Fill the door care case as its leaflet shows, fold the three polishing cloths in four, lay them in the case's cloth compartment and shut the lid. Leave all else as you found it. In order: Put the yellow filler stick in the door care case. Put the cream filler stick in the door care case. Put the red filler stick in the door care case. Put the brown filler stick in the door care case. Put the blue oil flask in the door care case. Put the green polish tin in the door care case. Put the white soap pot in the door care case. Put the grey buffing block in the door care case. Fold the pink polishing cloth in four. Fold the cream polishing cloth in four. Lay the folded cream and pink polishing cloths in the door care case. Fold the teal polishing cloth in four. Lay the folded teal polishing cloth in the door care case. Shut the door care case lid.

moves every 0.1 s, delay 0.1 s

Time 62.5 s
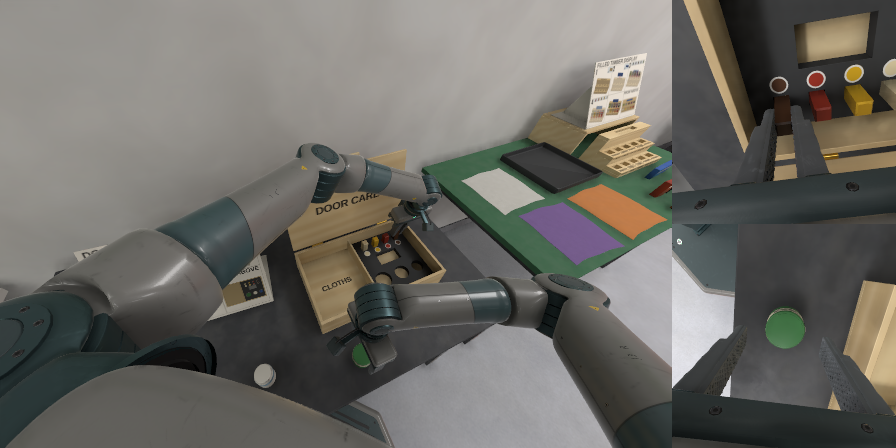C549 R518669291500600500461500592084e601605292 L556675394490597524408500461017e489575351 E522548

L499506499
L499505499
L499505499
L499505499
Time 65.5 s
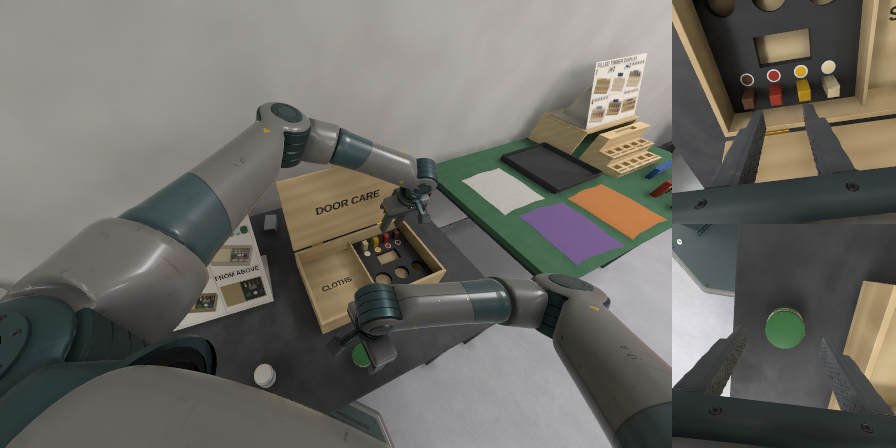C549 R518669291500600500461500592084e602605292 L544653382491597524408501461044e473559359 E522548

L456466471
L452470474498498500500
L448474477497498500500
L445476479497497500503
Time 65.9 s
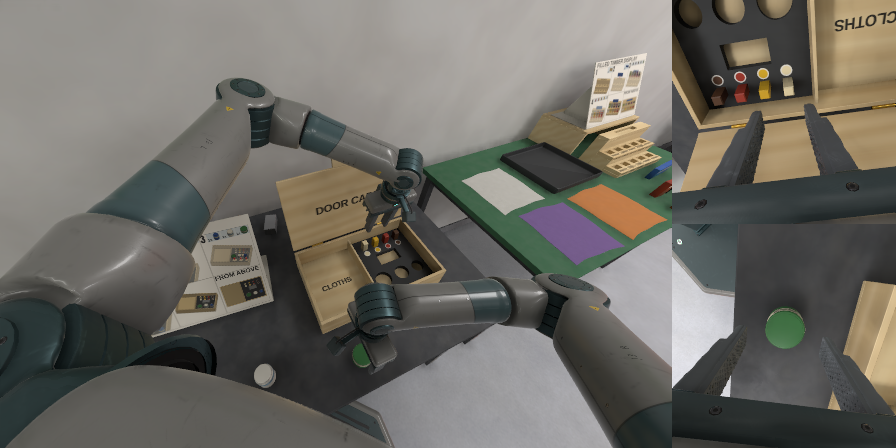C549 R518669291500600500461500592084e602605292 L529641373491597524408501460047e457549362 E522548

L444478479497497500500
L444478479497497499500e445483496
L444478480497497499500
L443478480497497500504
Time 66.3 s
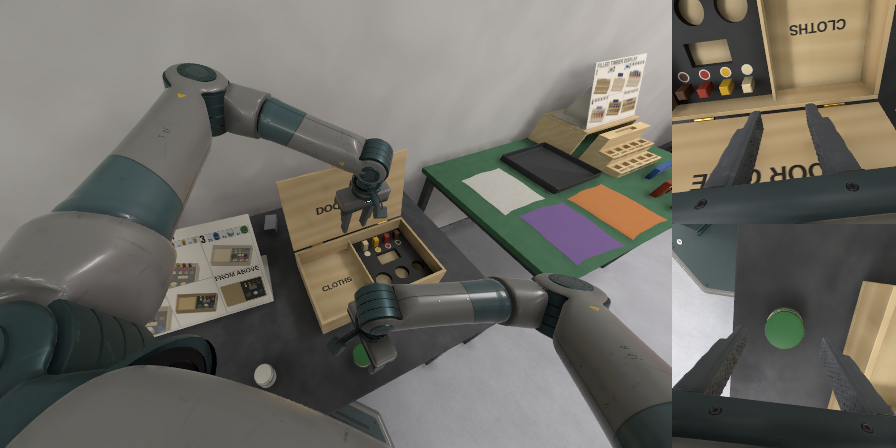C549 R518669291500600500461500592084e602605292 L510634366491597521409501457050e438543362 E522548

L443478480497497500500
L444478480497497500500
L444478480497497500500
L444478480497498500503
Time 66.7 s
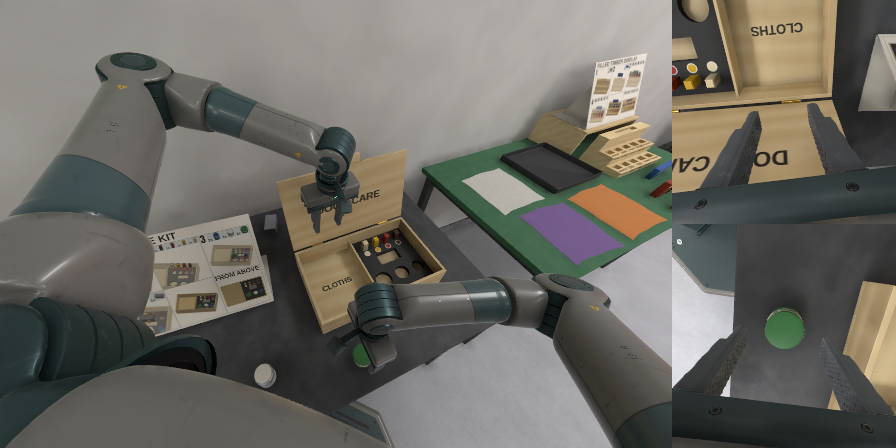C549 R518669291500600500461500592084e602605292 L491626360492598518411501455054e418539358 E522548

L444478479497498500500
L445478480498497499500e440494470
L445478480498497499500e442495466
L445478480497497500504
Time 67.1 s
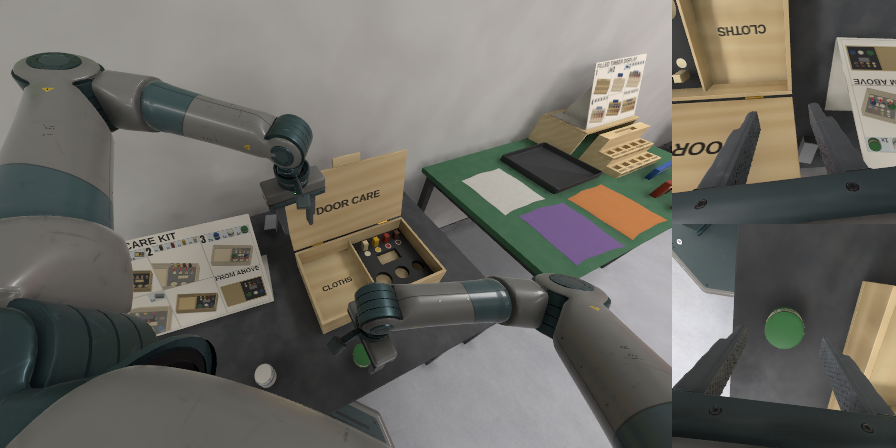C549 R518669291500600500461500592084e602605292 L472619354493599515412501452057e397537349 E522548

L444481483497497500500
L443485487
L440490493499498500500
R500500499 L443493497499498501500
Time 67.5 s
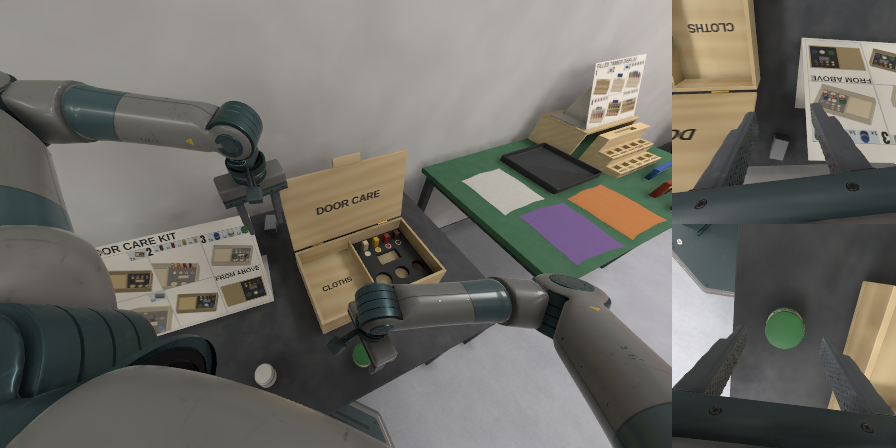C549 R518669291500600500461501592084e602605292 L453613349494599512414501450061e376538335 E522548

L459496499
L479498499500499501500
R502500499
hold
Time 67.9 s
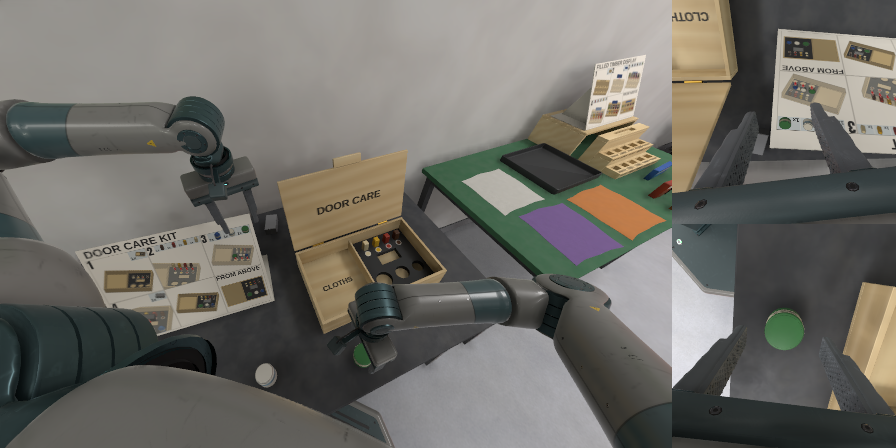C549 R518669291500600500461500592084e603605292 L441612349494599512414501448061e363543322 E522548

hold
hold
hold
R500500499 L480498500500499500503
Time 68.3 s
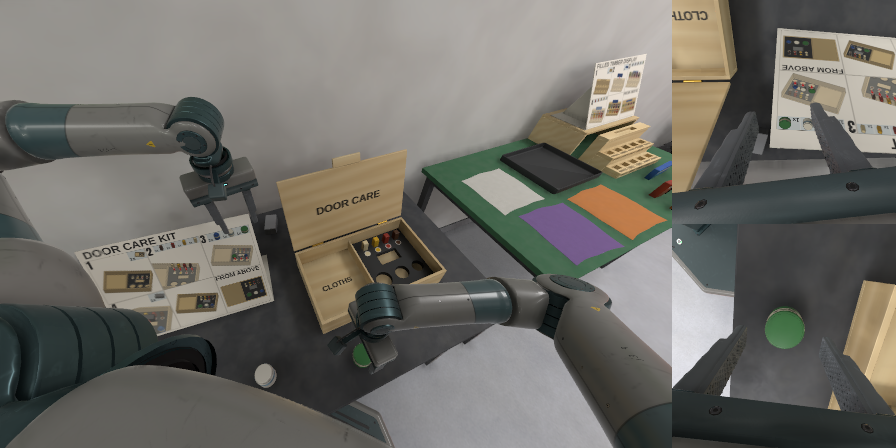C549 R518670291500600500461500592084e603605292 L440612349493599512414500448061e362543322 E522548

R500502499 L460497502500499500504
R500503499 L444497502500498500500
R499504498500500500497 L438497501500498500500
R500504499 L437497502
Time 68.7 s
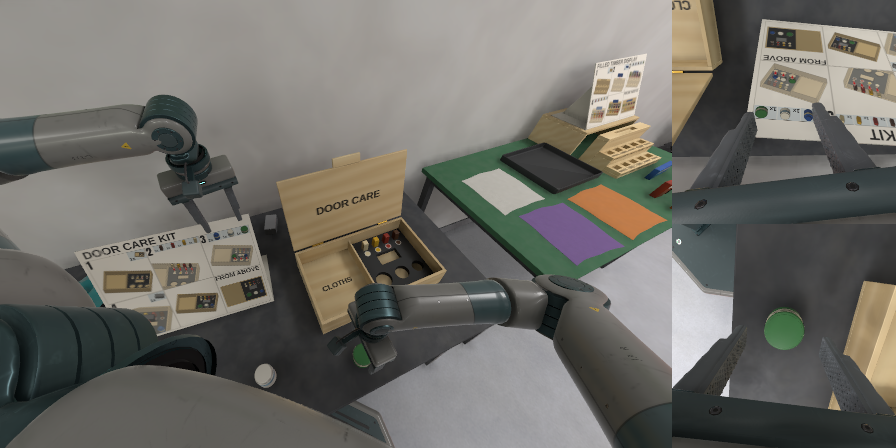C549 R518670291500600500461500592083e602606292 L427612350493599512415500447065e355548311 E522548

R501505499 L439497502500498501500e477525448
R502506499 L439497502500498501503e481524452
R501506499 L439497502501497501500e485526454
R501506499 L438497502
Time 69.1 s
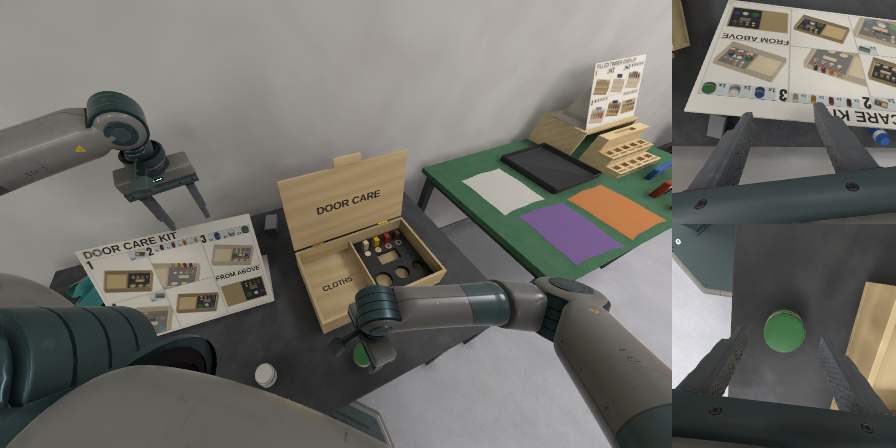C549 R518672291500600499461501592081e603606292 L406611351493599511416500445068e346556293 E522548

R500505499501500500497 L438497502500498501500
R500506499 L438498503500498501500
R500506500 L439499504500498501500e495515471
R501506500 L440503506501498501503e497513476
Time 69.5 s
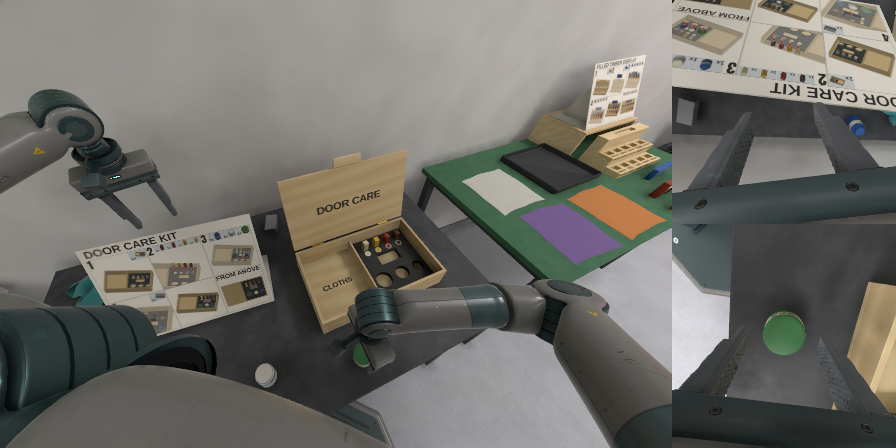C549 R519675292500600500461500592078e603608291 L385611353493599511418501443068e343564279 E522548

R501505499 L441506507e498511480
R500505499 L440510509e498505484
R500505499500500500497 L441513510e499504489
R500506499 L441514511e500503495
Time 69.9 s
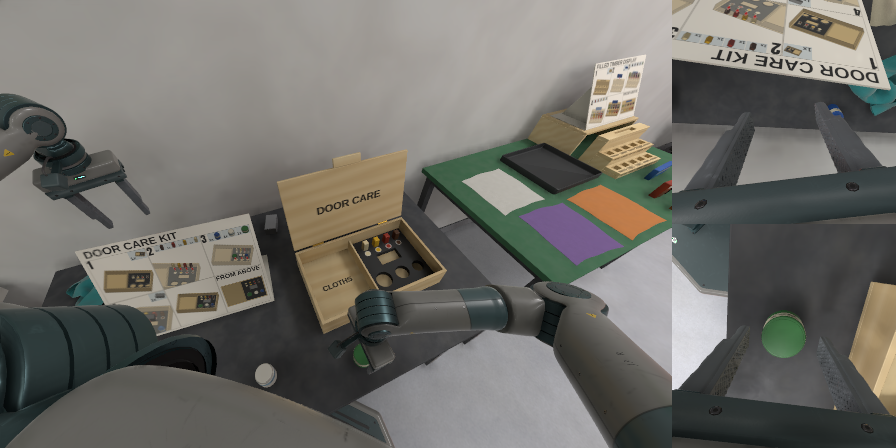C549 R518676292500600500461500592078e603608290 L364613356493599511418501442071e342567271 E522548

R501506499 L441514512e500501498
R501506499 L441514512e500499502
R501506499 L442514512e500497505
R500505499 L444515512e501498509
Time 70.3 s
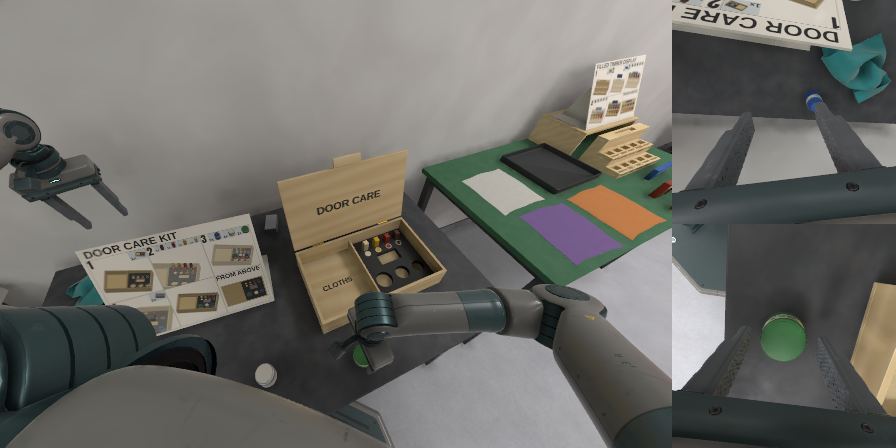C549 R519679292500600500461500592075e603609289 L344619360493599511418501442071e342568269 E522548

R500505499500499500497 L446518512
R500505499 L454526512
R500506499 L463535512
R500505499 L474544512e502498516
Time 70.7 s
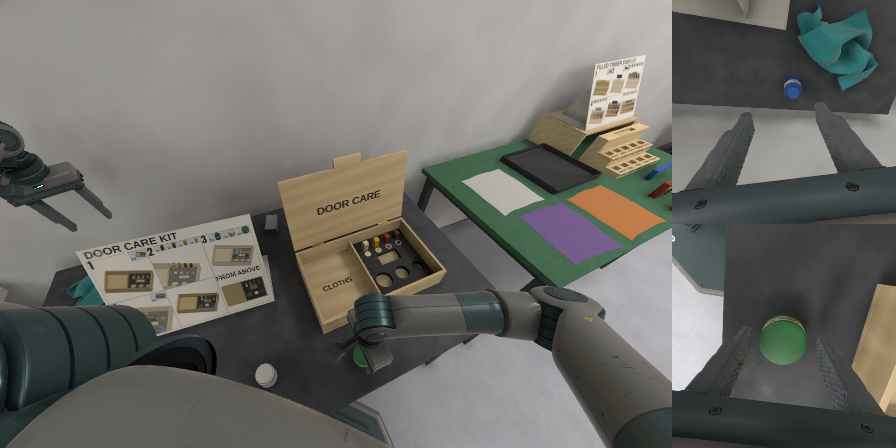C549 R519681292500600500460501592072e603610289 L326627364493599511418501442071e342568271 E522548

R501505500 L482551511e503501517
R501504499 L489555509e503501518
R501503499500500500497 L493556507e503498521
R500503499 L496555504e503492522
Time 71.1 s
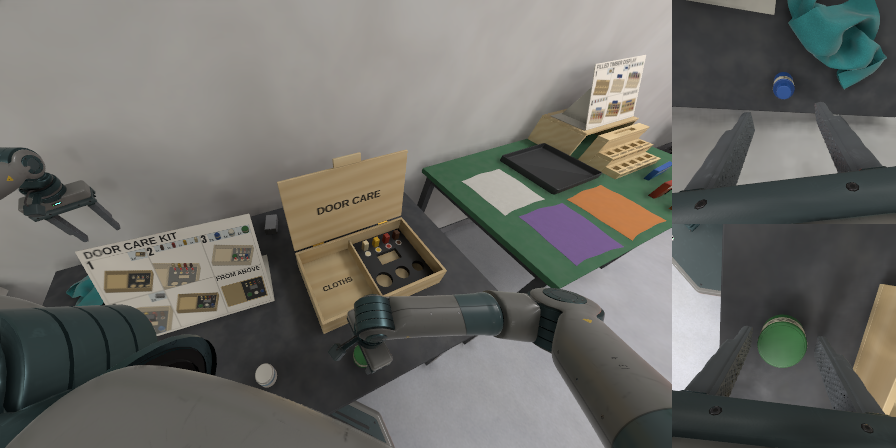C549 R519683292501600500460500592072e603611288 L320645367493599511418500442071e343567276 E522548

L499549502e503487524
L500536500e503487521
L501522499e503490514
L501509499
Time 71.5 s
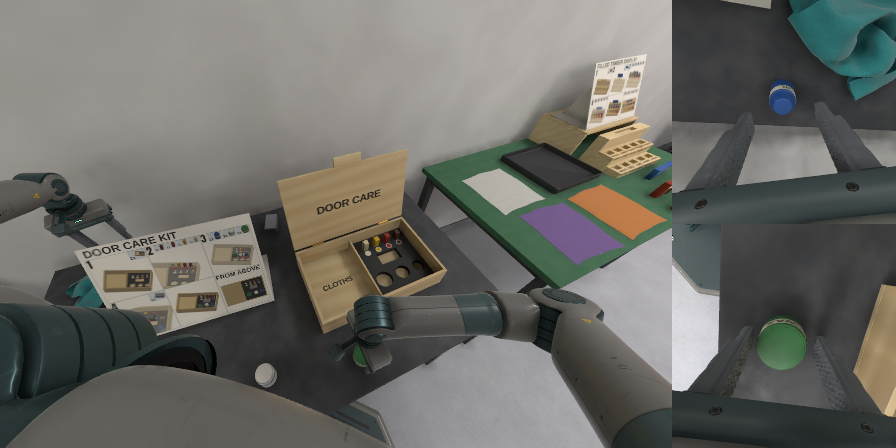C549 R519683292501600500460501592069e603611288 L319661368492599511418500442071e344563282 E522548

R501500498
hold
hold
hold
hold
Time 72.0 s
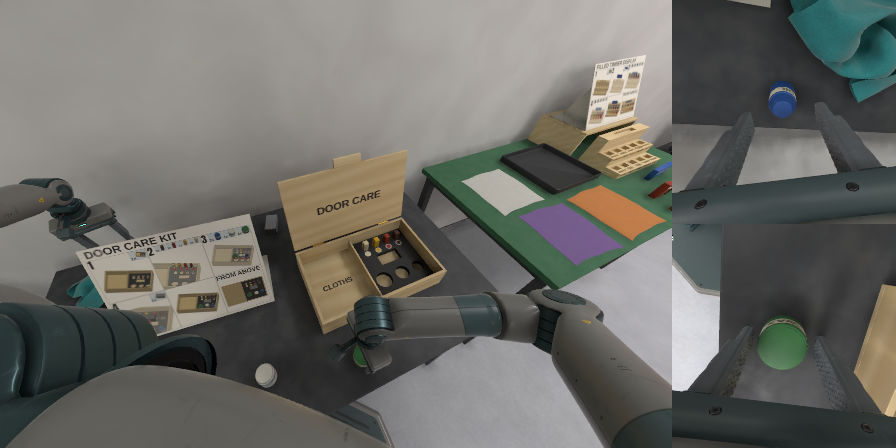C549 R519684292501600500460501592069e603612288 L319663368492599512418500442071e344563284 E522548

hold
L503498499
hold
hold
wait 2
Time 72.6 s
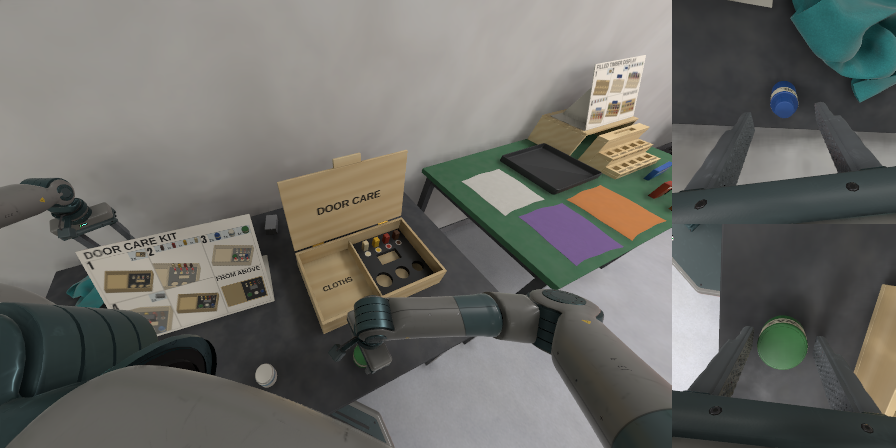C549 R519684292501600500460501592069e603612288 L320663368492599512418500442071e344563284 E522548

L500500499500500500497
L500503500500500500495
L498509502500500500496e504492519
L497515504499500500495e508488527
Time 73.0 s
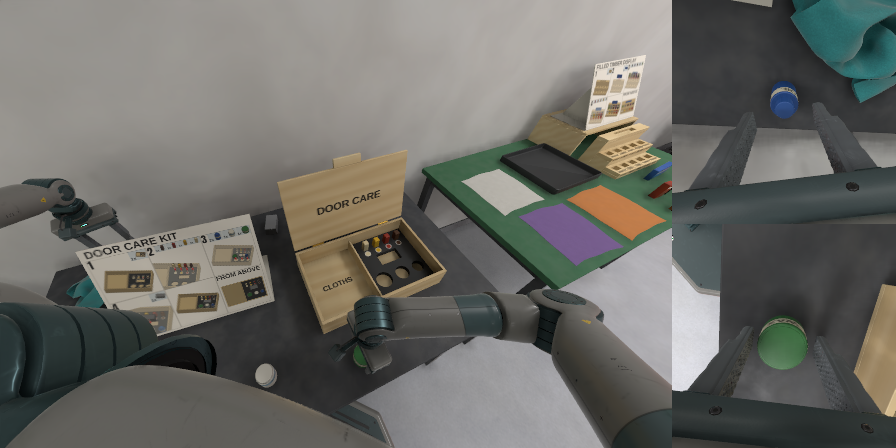C549 R519684292501600500460501592069e603612288 L319664369492599512418500442064e344563284 E522548

L496519504499500500495e510489532
L497521504500500501495e510493532
L498522502e510496529
L499523500501500501497
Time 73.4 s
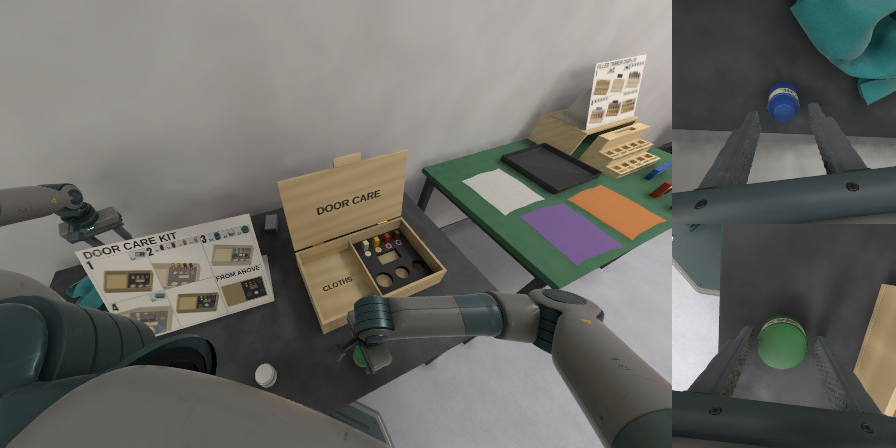C549 R519684292501600500460501592069e603611288 L318671370492599511418500442056e347559293 E522548

L499523499
L500521498
L501516499500500500500
L502510499e508505514
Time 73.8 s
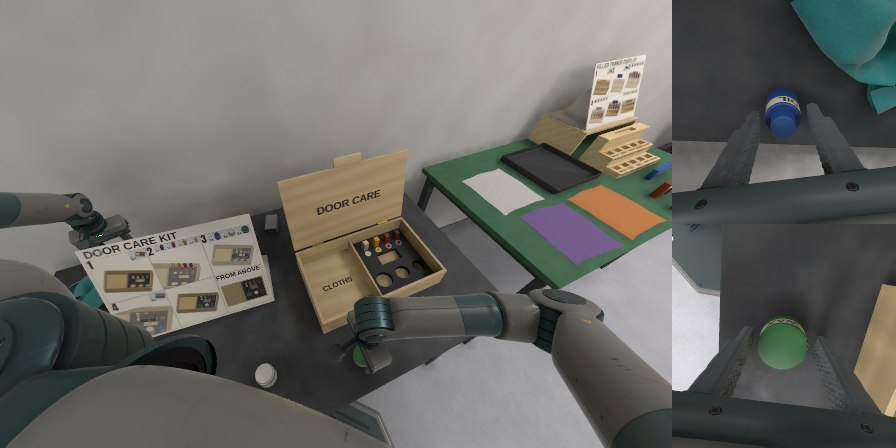C549 R519683292501600500460501592069e603611288 L318679371492599511418500442053e350558301 E522548

L501504499
hold
hold
hold
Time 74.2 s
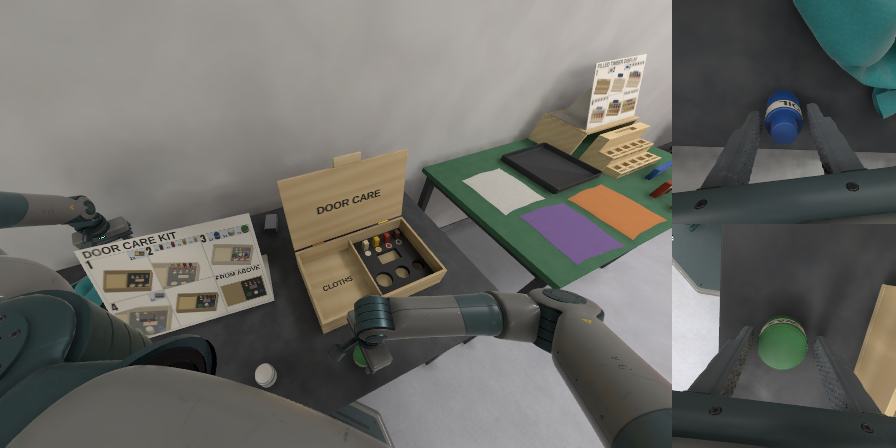C549 R519683292501600500460501592069e603611288 L318681371492599511418500442053e351559304 E522548

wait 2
R500499499501500500495 L501498498500500500495
hold
R500499499500500501495 L501498498500500500495
L501498498500500500495
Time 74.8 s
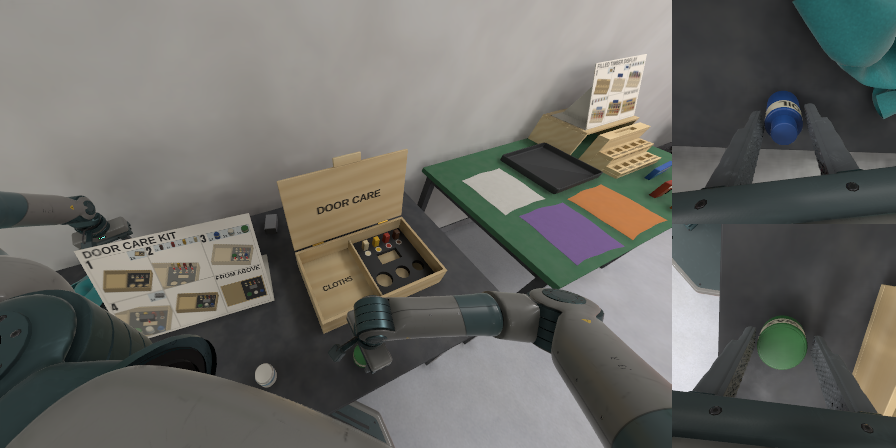C549 R518683292500600500460500592059e603611288 L318681371492599511418500442046e351559304 E522548

R501500499500500500495 L501498498500500500495
L501498498500500500495
R501499498500500500495 L501498498500500500495
hold
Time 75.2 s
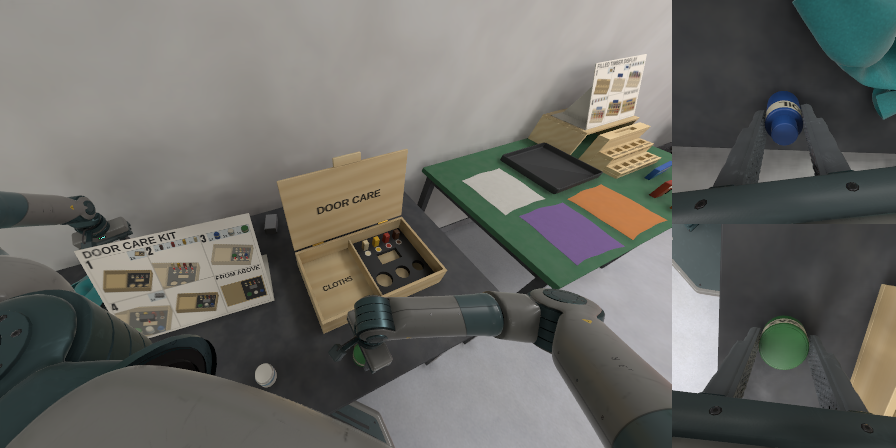C549 R518683292500600500460500592052e603611288 L318681371492599511418500442039e351559304 E522548

R500499499
L501498498501500500495
R500499499500500500495
hold
hold
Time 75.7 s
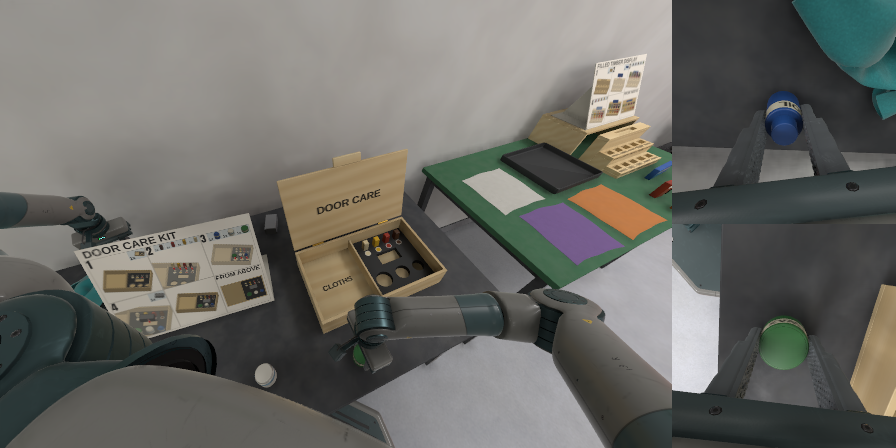C549 R518683292500600500460500592052e603611288 L317681371492599511418500442039e351559304 E522548

L502496499
R501497499 L502492498
R501492499 L503483498
R501486499 L503474496
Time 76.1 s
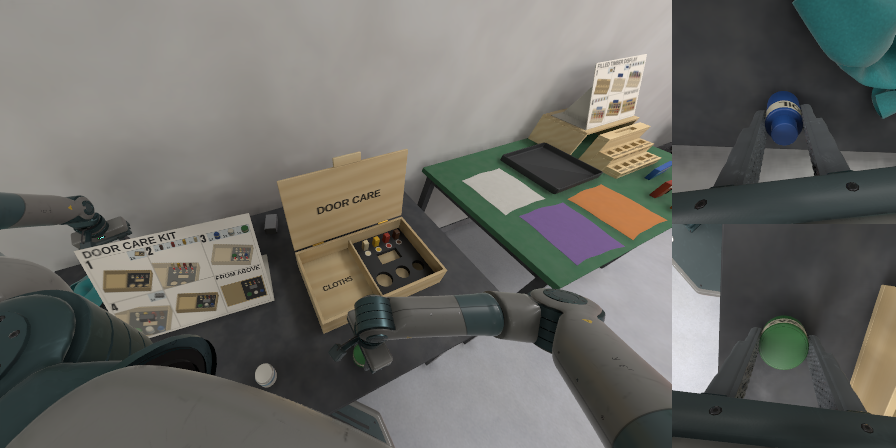C549 R519683292500600499460500592052e603611288 L318680370492599511418500442039e351559303 E522548

R500480499 L502465496500500500500
R500475499 L502458496e488494473
R500472499 L503452496e489493472
R501470499 L504447496
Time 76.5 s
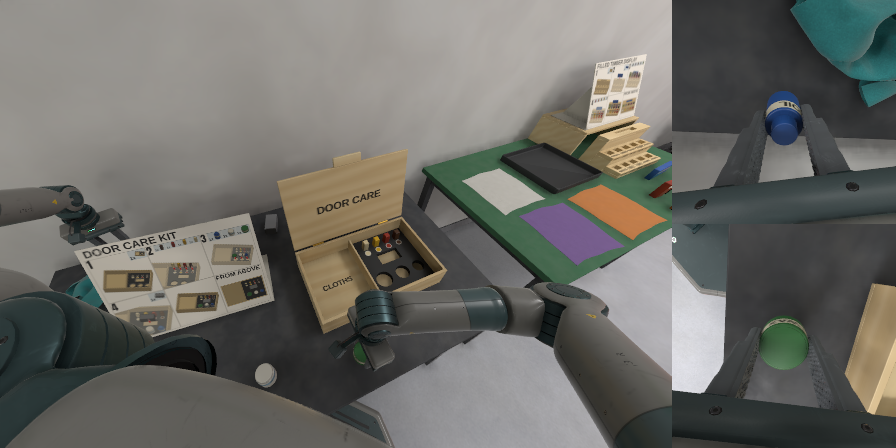C549 R519676292500600500460500592052e604609290 L318669370492599511418500442039e347558294 E522548

R501470499 L505443496
R501470499 L506439496
R502471502 L506438496
R503474506 L507438496
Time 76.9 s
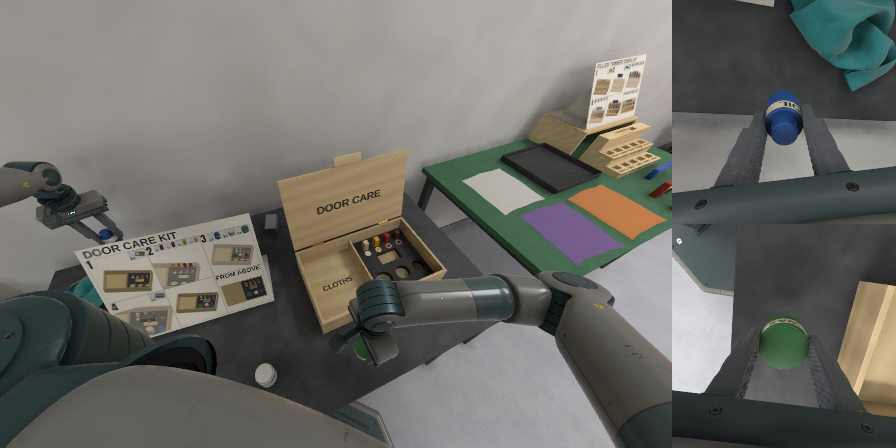C549 R519666292500600500460500592052e604604293 L320650369492599511418500442039e343556283 E522548

R507479514 L508439496e497499487
R510485522 L511439497e498500490
R514490530 L517441497e498499494
R515493536501501500500 L524444497e500499498
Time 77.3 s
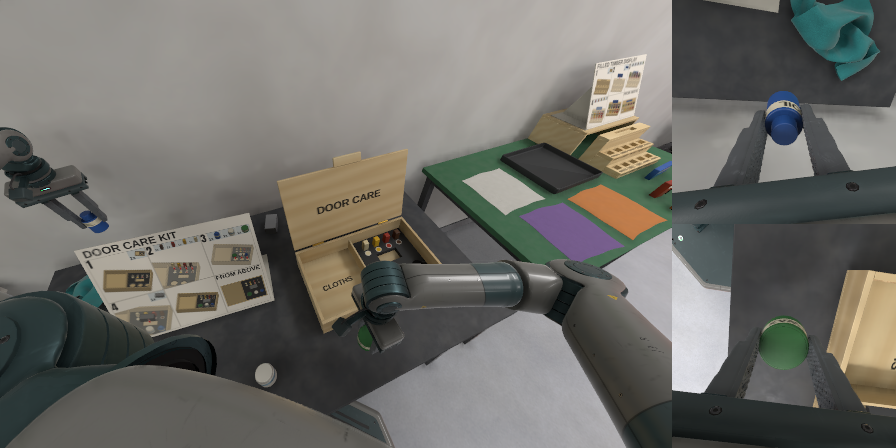C549 R521659298500600499460501592052e605598295 L323629368492599512418500442039e342554277 E522548

R517496538 L530447497
R517496540 L534450497
R518497540501500500500 L539458497499501500500
R517496540 L545467498500502500500
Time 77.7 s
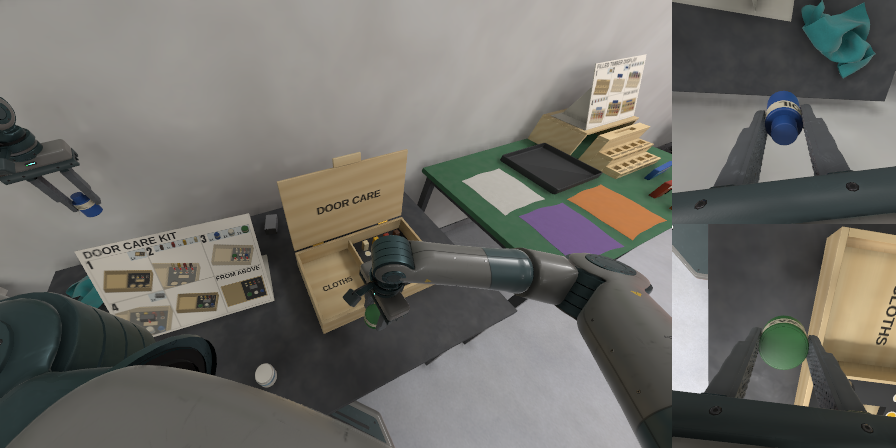C549 R526659311500600500461500592052e609593295 L332612368491599512418500442039e341554275 E522548

R518496541 L552478499500503500500
R517496540 L557488499500504499500e503501511
R518496540 L561494499499504499500
R518496540 L562497499499504499500
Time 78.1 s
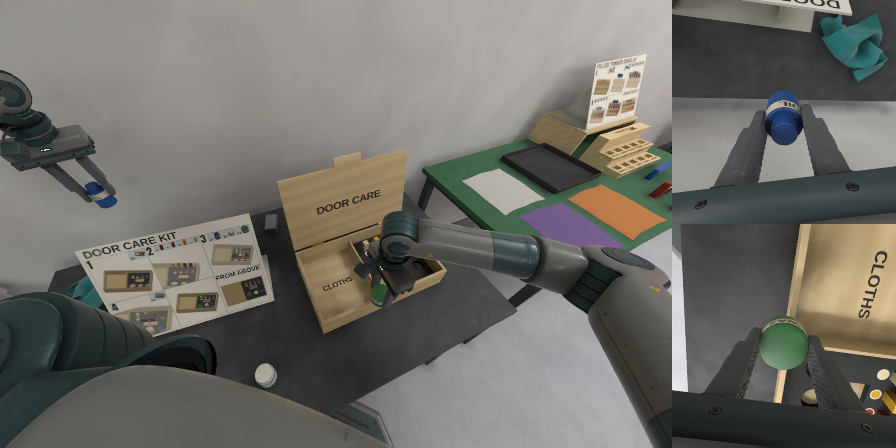C549 R532657325500600500461500592052e612589296 L349604368491599512416499445039e342553276 E522548

R517496540 L563498500500504499500
R517497539 L563498499500504499500
R516498537 L563498499500505499500
R515500533 L562498498500505499500
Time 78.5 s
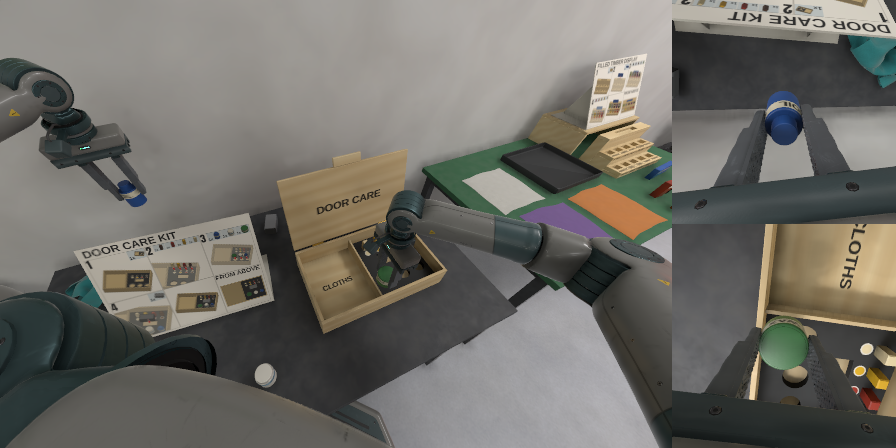C549 R537656339500600500461500592052e612585297 L370604368492599512414499449039e343552281 E522548

R511504525 L562498499500505499500
R508508518 L562498499500504499500
R505513510 L562498499500504499500
R503516504 L562498498499504499500
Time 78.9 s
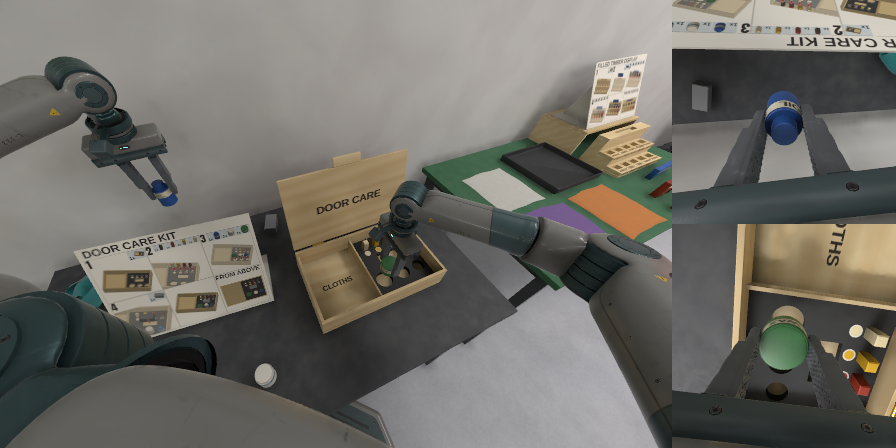C549 R541658348500600500461500592052e611584298 L391604368493599513411500454039e345551290 E522548

R501518500 L562498498499504499500
R500518499 L561498499500504500500
R500515499 L558498499500504500500
R500512499 L552498499500504500500e522496537
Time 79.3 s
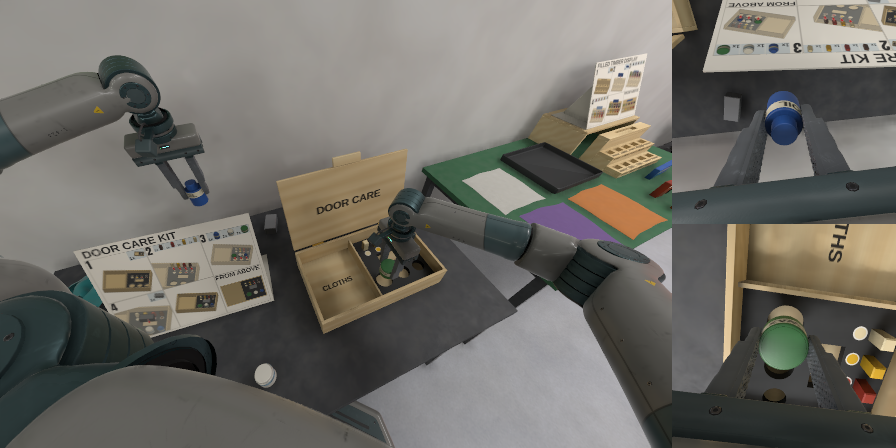C549 R541665348500600500461500592052e609587298 L412603368493599512409499458039e351551304 E522548

R500507498 L538498498500503499500
R500504498 L523498498
L511498498
hold
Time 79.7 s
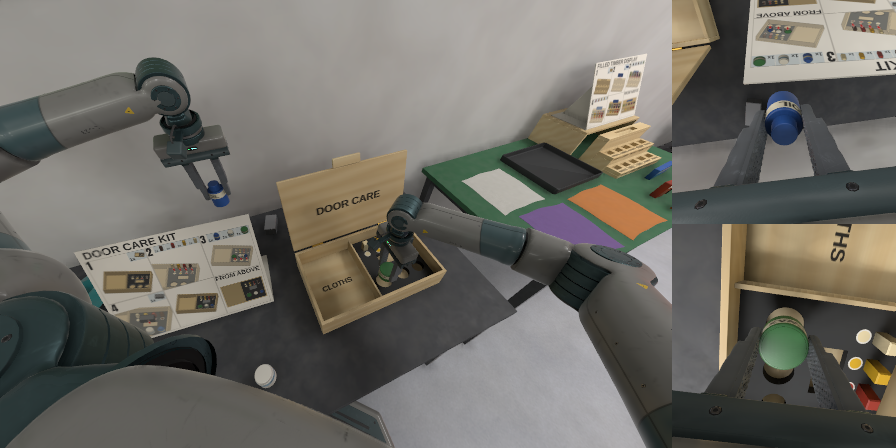C549 R541669348500600500461500592052e608590297 L423604368494599512408500461039e356550314 E522548

hold
hold
hold
hold
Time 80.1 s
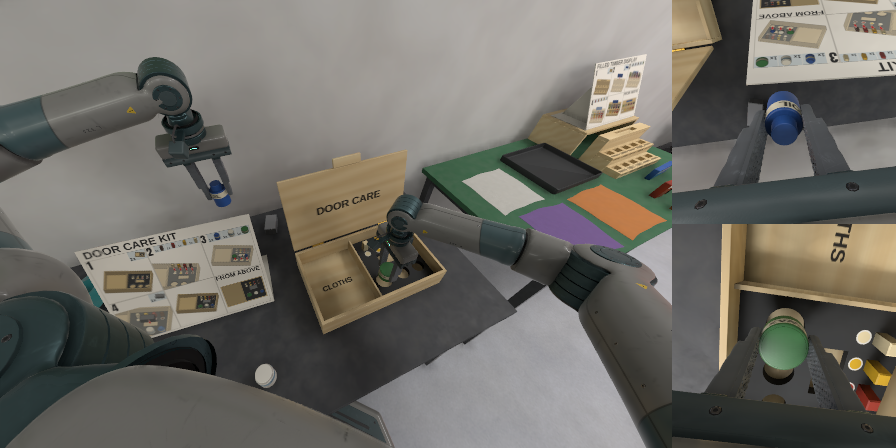C549 R541669348500600500461500592052e608590297 L424604368495599512408500461039e357550314 E522548

R501501499
R500505499
R500511499
R499515499
R499514499
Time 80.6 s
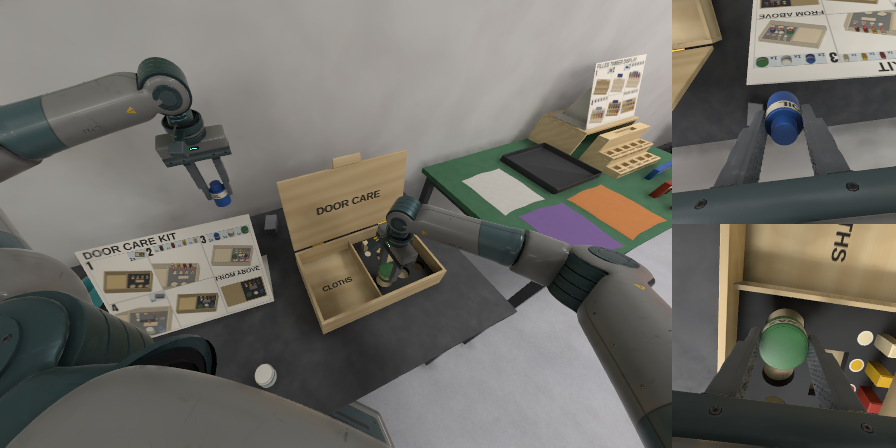C549 R541670348500600500461500592052e608591297 L424604368495599512408500461039e357550314 E522548

R499511498
R500506498
hold
hold
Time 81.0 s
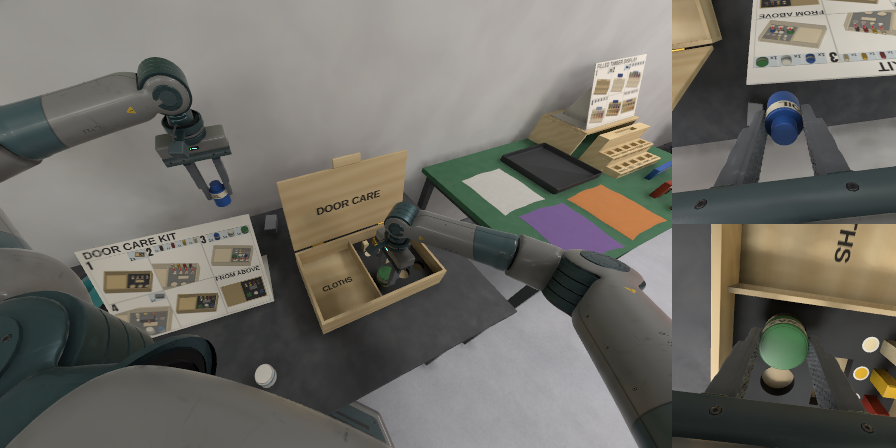C549 R541675348500600500461500592052e607593296 L424604368495599512408500461039e357550314 E522548

hold
hold
R500501500499500500500
R500502500
R500504499
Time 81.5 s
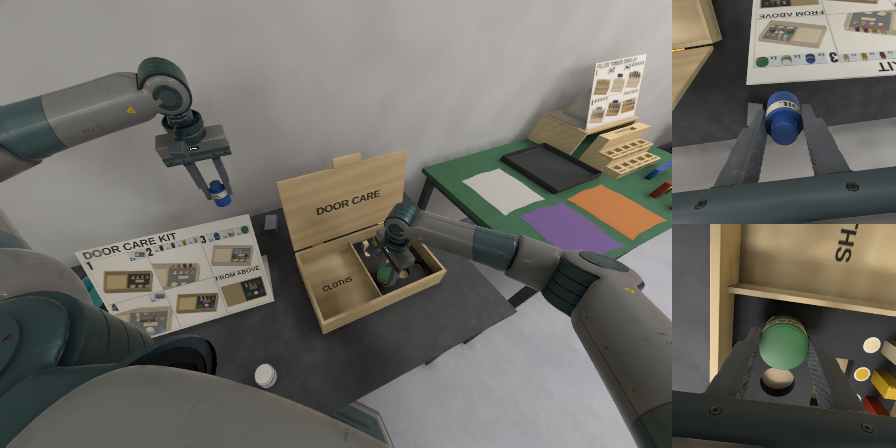C549 R541676349500600500461500592052e607593296 L424604368495599512408500461039e357550314 E522548

R500504499500499500500
R500505498
R500505499
R500505499
